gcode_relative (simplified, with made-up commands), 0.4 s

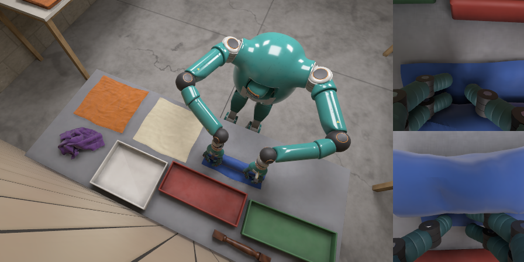R 592 -100 30, 26 0 -97, -1 100 0, 13, tips 0 -15 145, 12 15 147, -12 15 147. L 592 125 30, 25 0 -97, -1 -100 -1, 12, tips 0 15 145, 12 -15 147, -12 -14 146. Base. Camera 922 -72 1116, -39 -15 -91, -40 92 2

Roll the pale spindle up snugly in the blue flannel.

T1 G91 G1 X1.7 Y-0.3 Z1.6 A0.0 B0.0 C0.0 S13.2
T2 G91 G1 X3.0 Y0.7 Z1.7 A0.0 B0.0 C0.0 S13.1
